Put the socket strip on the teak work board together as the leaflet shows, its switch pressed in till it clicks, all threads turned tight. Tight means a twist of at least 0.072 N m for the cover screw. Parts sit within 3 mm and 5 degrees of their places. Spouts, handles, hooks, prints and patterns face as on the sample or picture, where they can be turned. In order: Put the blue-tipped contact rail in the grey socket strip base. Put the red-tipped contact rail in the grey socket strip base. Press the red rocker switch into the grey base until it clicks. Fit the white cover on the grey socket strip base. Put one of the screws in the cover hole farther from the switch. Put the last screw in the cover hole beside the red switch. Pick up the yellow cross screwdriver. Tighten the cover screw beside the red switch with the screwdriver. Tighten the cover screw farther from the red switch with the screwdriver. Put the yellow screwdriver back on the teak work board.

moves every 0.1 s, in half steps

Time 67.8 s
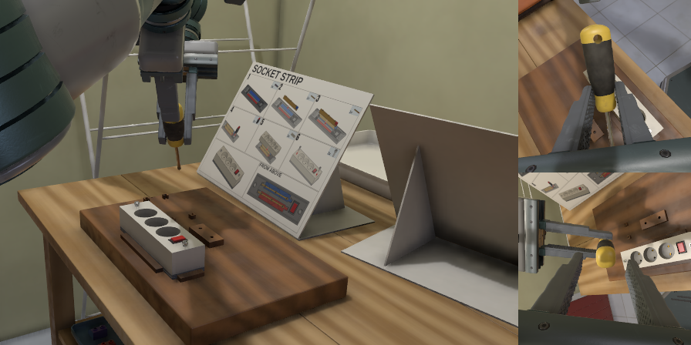C520 R471547453495571570506571429056e462518323 L470567469506575434400500492027e399535563

R491542547
R492546551e527498543 L498496502
R492546549e525500541
R493544543e523502541
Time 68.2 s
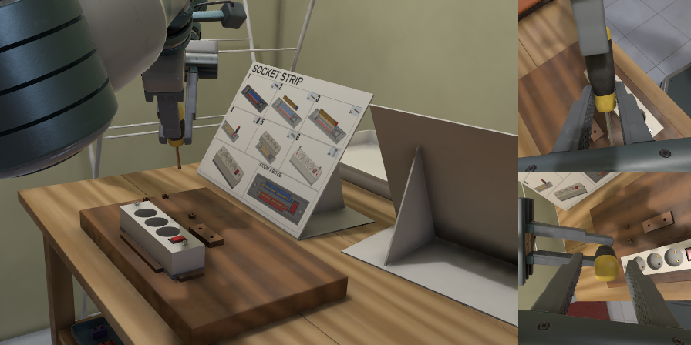C520 R470555461495572569506570428056e466518330 L470567469505575434400500492027e399535563

R494534536
R495522524
R496510514
R495502506500500500460
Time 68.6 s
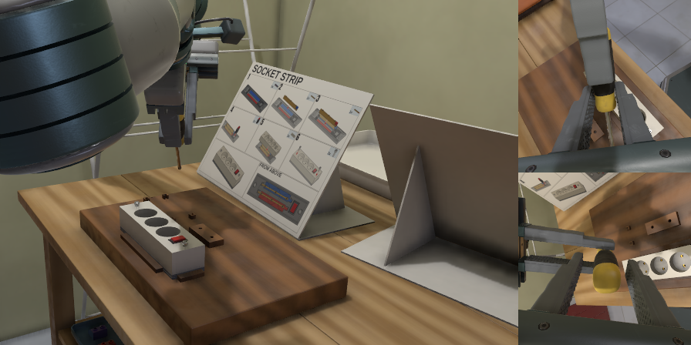C520 R470560465495572569506570429056e469518334 L470567469505575434400500492027e399535563

R498500502500500500460
R498498502500500500460
R498496502500500500490
R498498502500500500490 L496498500500500500529
R496498502500500500490
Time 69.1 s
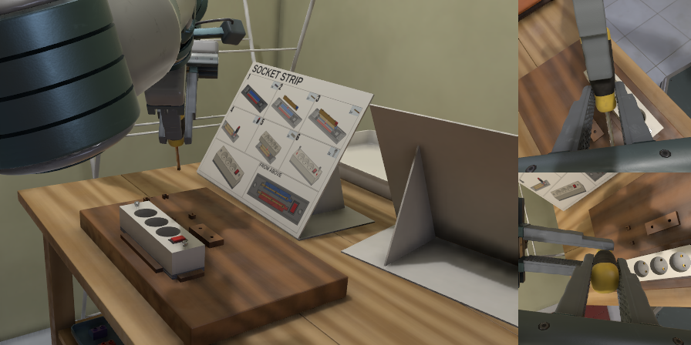C520 R470560465495572569506570428029e469518334 L470567469505575434400500492027e399535563

hold
hold
L498498502
L497490510
R498496498498498498500 L496478520
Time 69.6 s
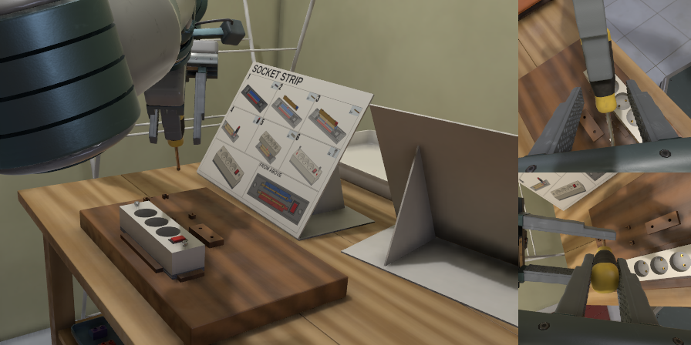C520 R470560465495572569506569428029e469518334 L470567469505575434400500492056e399535563

R501494490489492493500 L493456541
R507490477476484485500 L491440563
R513482453451468474500 L490442589e466474530
R520474432431454466500e511414580 L488458607e460482536
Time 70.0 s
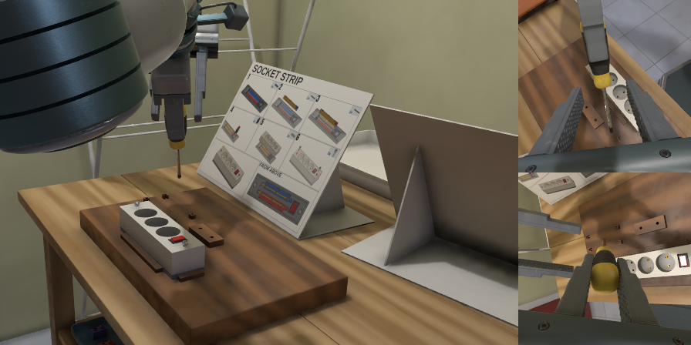C520 R471559462495578562514562423029e470514338 L469560476506575434400500492056e395531566

R524466416417442466500e510400602 L487476615e456494535
R526462412415438470500e507406610 L485490609e462504534
R521466424426446479500e505428599 L488498585e471506525
R517472444445460488500e503452577 L491500557
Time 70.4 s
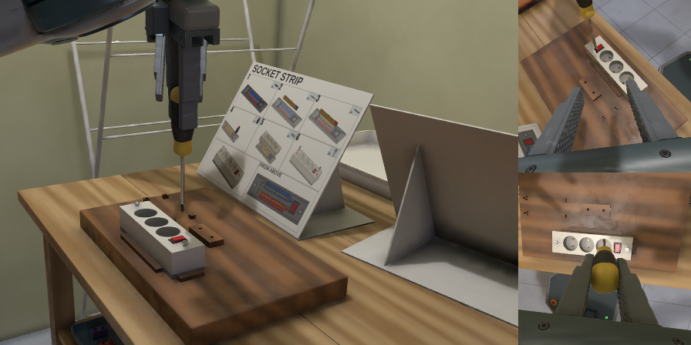C520 R476553447498599514554513417029e471499354 L467556497506575434400500492056e388530573

R508484467468478494500e501474546 L495498530
R502492482486490498500
hold
hold
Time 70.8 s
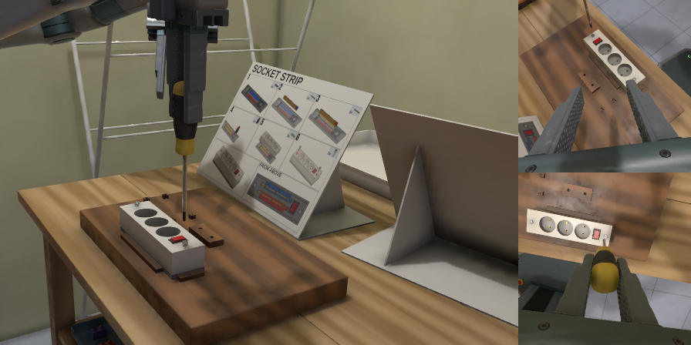C520 R477552443500600500562500421029e471495359 L467556501505575434400500492056e387531574

hold
R498516498
R498534496
R499542494
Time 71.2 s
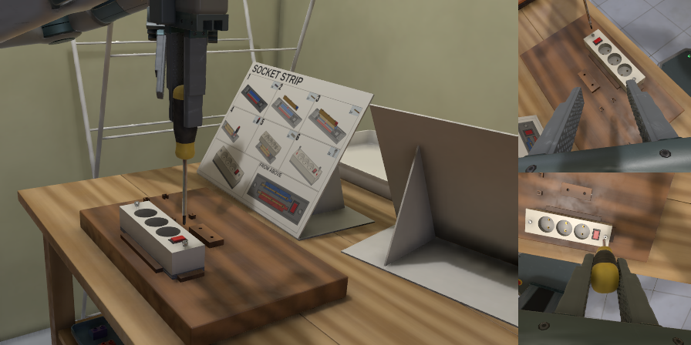C520 R477554443500600500562500421029e471496358 L467556501505575434400500492056e387530574

R498536496
R498526498
R498518500500508500500 L498498500
R498510500500546500500e500494504
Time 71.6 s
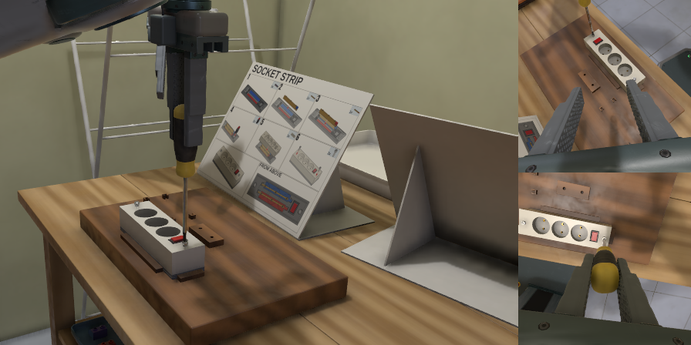C520 R477560442500600500561500421029e472499358 L467556501505575434400500492056e387530574

R496504500500592500500e493480505
R496504500500626500500
R496502500500638500500e487472505
R496502502500640500500
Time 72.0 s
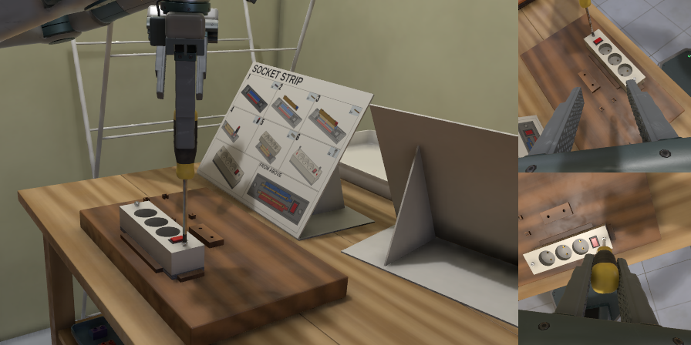C520 R477560442500600500502500400029e471495357 L467556501505575434400500492056e387530574

R496502502500642500500e485468506
R496502502500642500500
R496502502502642500500e485466506
R496502502502642500500
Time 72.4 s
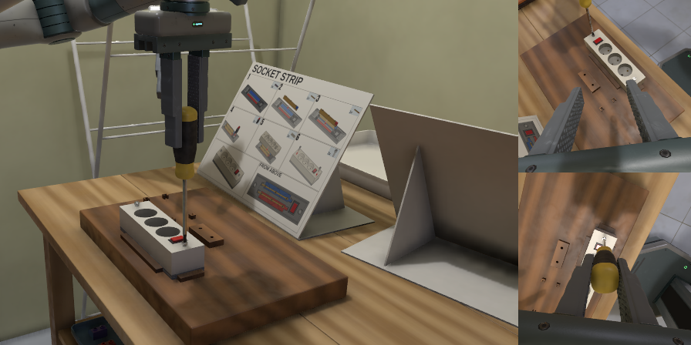C520 R477560442500600499427500432029e468489358 L467556501505575434400500492056e387530574

R498502502502642500500e483464508
R498502502502642500500
R498502502502642500500e479464512
R498502502500642498500
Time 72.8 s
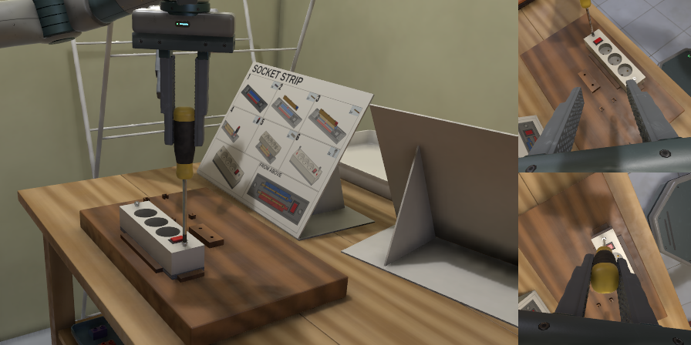C520 R477560442500600500401500511029e464483359 L467556501505575434400500492056e387530574

R498502502500640498500
R498502502500640498500e476458517
R500502502502642498500
R500502500502642498500e469452525
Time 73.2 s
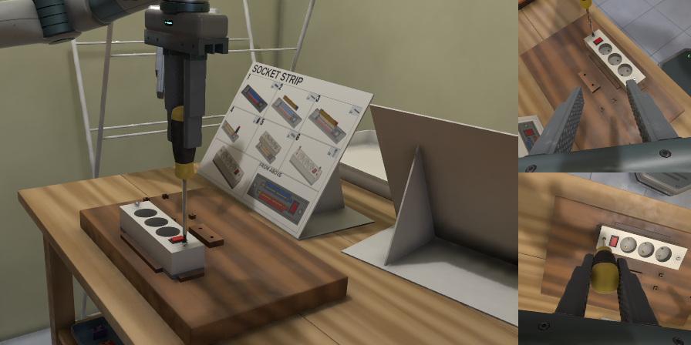C520 R477560443500600500442500581029e460475361 L467556501505575434400500492056e387530574

R500502500500642500500
R500502500500642500500
R500502500500642498500e464450534
R500502500500642498500
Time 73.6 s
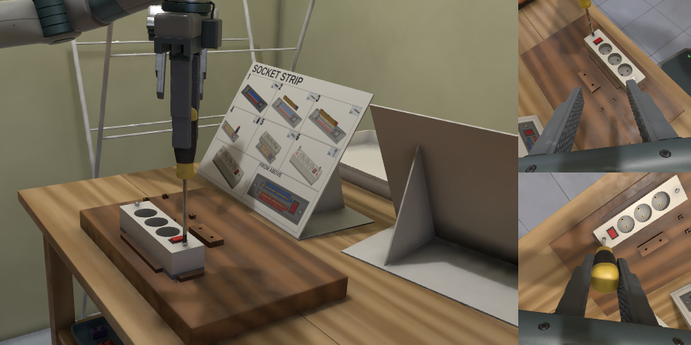C520 R477560443500600500523500597029e454467365 L467556501505575434400500492056e387530574

R500502500500634498500
R500502500500594498500
R500502500500550500500
hold
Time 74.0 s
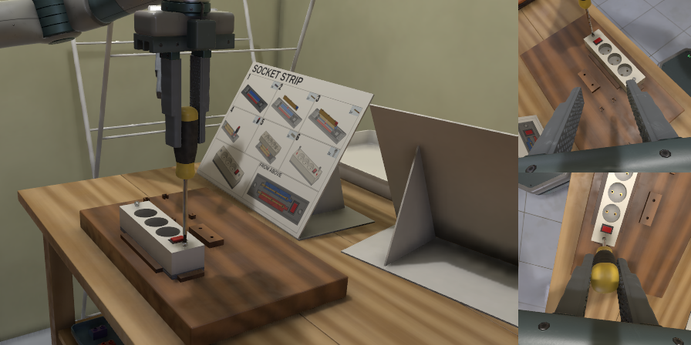C520 R477560443500600500575500566029e448460369 L467556501505575434400500492056e387530574

hold
R498502498
hold
R498496498
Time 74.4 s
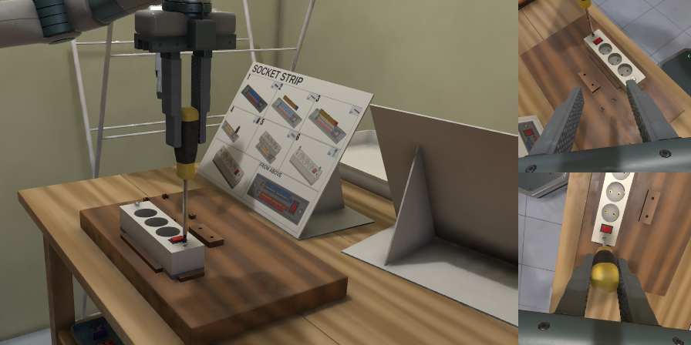C520 R477560443500600500576500565029e448460369 L467556501505575434400500492056e387530574

R498490500500492500500e513514493
R496490502500452500500e552560466
R496492500500408500500e576592452
R498496498500374500500e574594456
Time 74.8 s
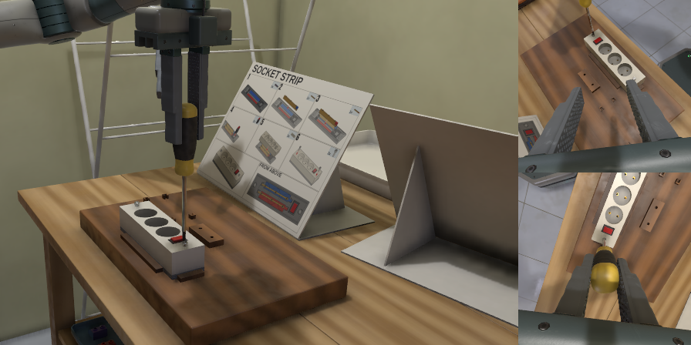C520 R477559443500600499559501581029e454468365 L467556501506575434400500492056e387530574

R500498496500360500500
R498498500500356500500
R496498502500354500500e533550490
R496498500500354500500
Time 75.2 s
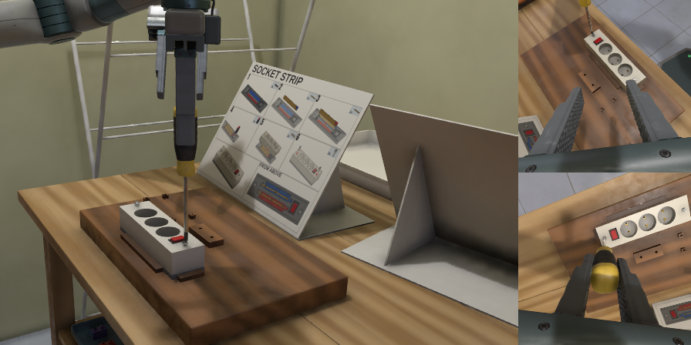C520 R477559443500600500477501597029e462479360 L467556501505575434400500492056e387530574

R496498500500354500500
R496498498500356500500e525542495
R496498498500356502500
R496498498500354502500e520536500
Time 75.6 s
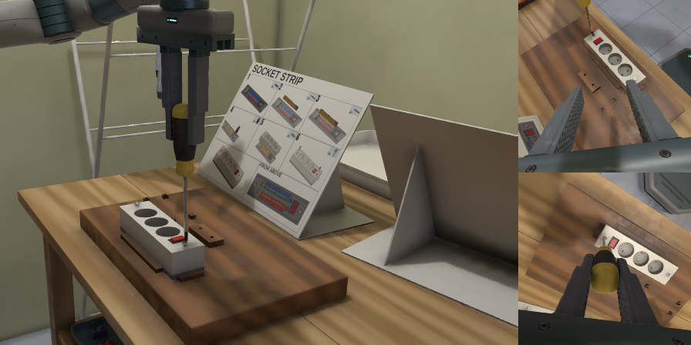C520 R477559443500600500411500545029e466486358 L467556501505575434400500492056e387530574

R496498500500354502500
R498498500500354500500
R498498500500354500500e520538502
R498498498500360500500e516530504
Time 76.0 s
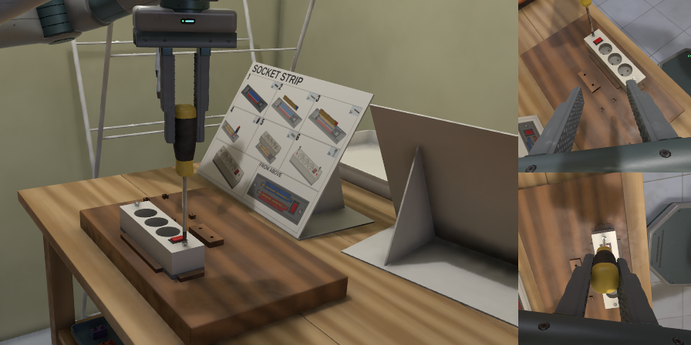C520 R477559442500600500409500459029e470493358 L467556501505575434400500492056e387530574

R498498498500366500500e510518503
R498496498500368500500
R498498500500362500500e511524505
R498498500500358500500
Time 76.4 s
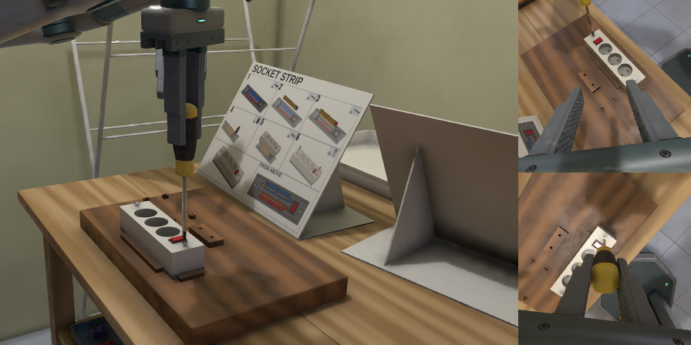C520 R477559442500600500457500410029e471497357 L467556501505575434400500492056e387530574

R500498500498354500500
R500498500498354500500e515530510
R498498500498354500500
R498498500500384500500
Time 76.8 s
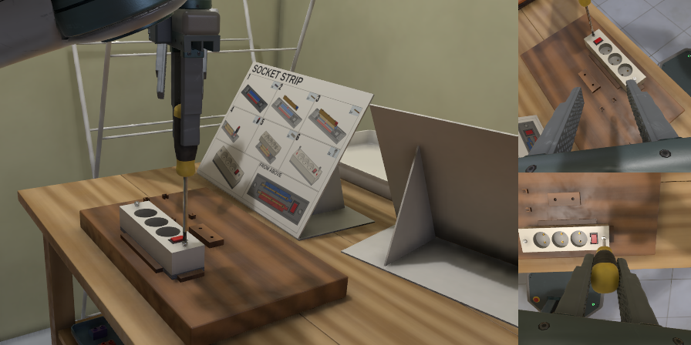C520 R477559442500600500552500414029e474502358 L467556501505575434400500492056e387530574

R498498500500432500500
R498498500
hold
hold
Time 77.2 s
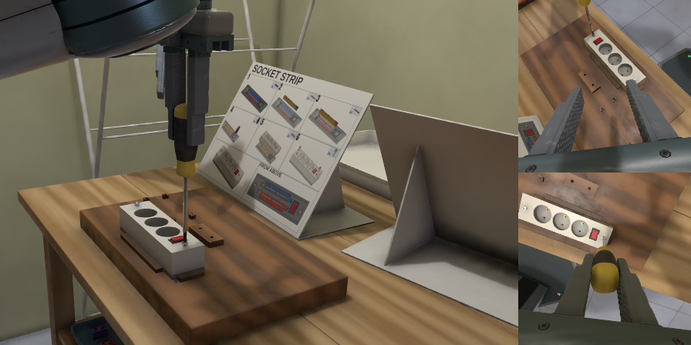C520 R478559442500600500575500433029e475504359 L467556501505575434400500492056e387530574

hold
R498498500500498500500
hold
R496504500
R496508502500508498500
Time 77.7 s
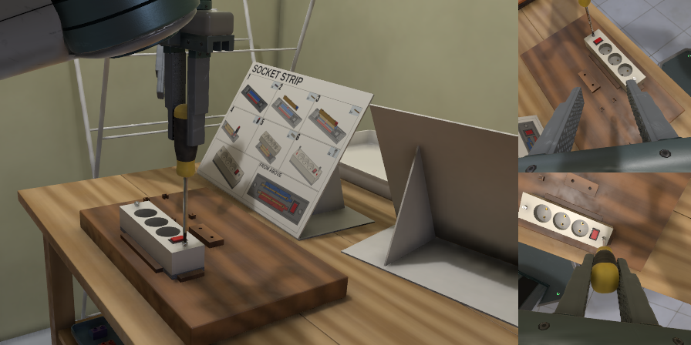C520 R478559442500600499575500434029e475504359 L467556501505575434400500492056e387530574

R496508500500550498500e498492500
R496504500500596500500e494482501
R498504498502630500500
R496502500502642500500e490476499
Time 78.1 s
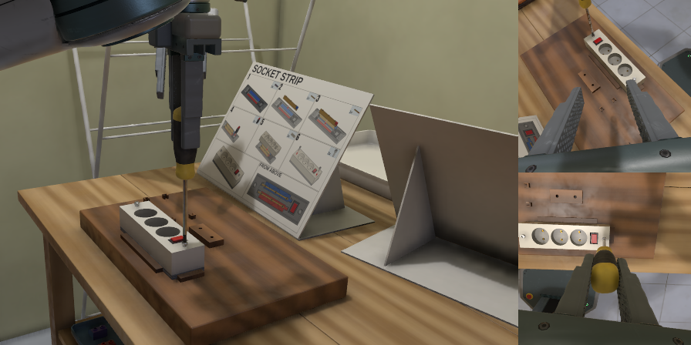C520 R477560442500600500539500408029e474502358 L467556501505575434400500492056e387530574

R496502500500646500500
R496502500500648500500e488468503
R496502500500648500500
R496502500502646500500e486468502
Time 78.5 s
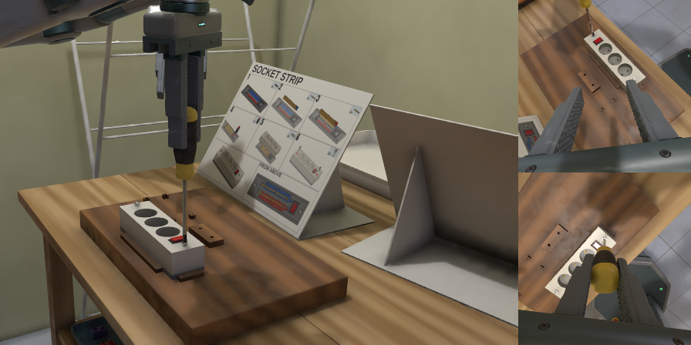C520 R477560442500600500454500411029e471496358 L467556501505575434400500492056e387530574

R496502500500646500500
R496502502500646500500
R496502502500648500500e485468508
R496502502500648500500
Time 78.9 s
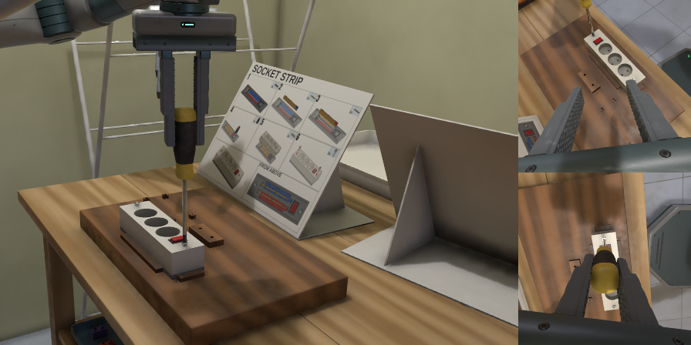C520 R477560442500600499405500469029e469491358 L467556501505575434400500492056e387530574

R498502502502646500500e481462508
R498502502502646500500
R498502502502646500500
R498502502500648500500e480462514
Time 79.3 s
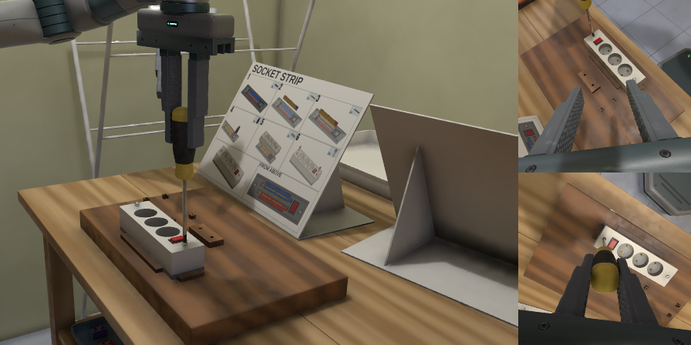C520 R477560443500600500422500562029e465484359 L467556501505575434400500492056e387530574

R498502502500646500500
R498502502500646500500e474456517
R498502500500646498500
R498502500500648500500
